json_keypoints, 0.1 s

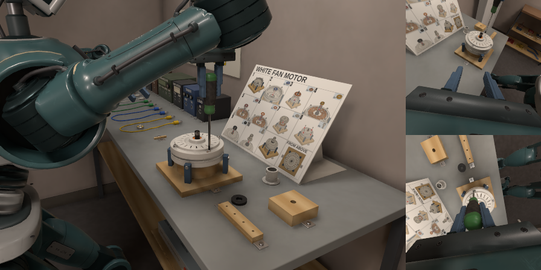R 411 -86 264, 0 0 -100, -100 10 0, 29. L 325 230 193, 33 -77 -55, -92 -40 1, 48. Base. Camera 50 -731 436, 44 82 -36, 88 -47 0
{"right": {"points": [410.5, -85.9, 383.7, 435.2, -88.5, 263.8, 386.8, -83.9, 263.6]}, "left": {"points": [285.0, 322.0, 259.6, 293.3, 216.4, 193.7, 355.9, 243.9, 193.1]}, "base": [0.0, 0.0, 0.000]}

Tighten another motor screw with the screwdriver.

{"right": {"points": [409.9, -86.0, 381.7, 418.5, -92.2, 261.7, 401.1, -80.1, 261.7]}, "left": {"points": [285.1, 322.1, 259.7, 293.4, 216.5, 193.8, 356.0, 243.9, 193.2]}, "base": [0.0, 0.2, 0.000]}
